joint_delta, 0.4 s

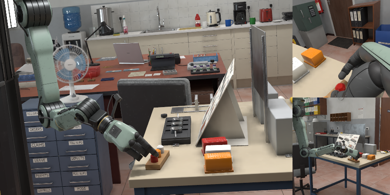R joints 53 2 105 28 -57 29, 525 -368 56, 69 25 -68, 34 -94 0, 16, tips 20 31 148, 21 80 149, 8 52 88, -13 49 79. Torso joints 673. Base. Camera 656 -1916 557, -8 98 -20, 99 7 -9

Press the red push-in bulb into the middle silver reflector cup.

R500497486504516491503t499498501i499503501m500500501r500500501 B500500500
